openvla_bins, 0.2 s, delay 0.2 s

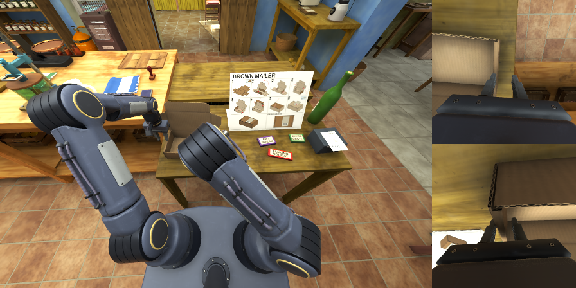R -19 -11 827, 7 -2 100, -100 0 7, 34. L -289 -32 781, 0 58 82, -100 -4 2, 34. Base. Head 2 54. Camera 704, 0 -58 -81

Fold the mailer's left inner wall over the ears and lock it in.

142 126 111 111 128 145 78 128 132 133 128 128 128 80 128 128 128 128 128
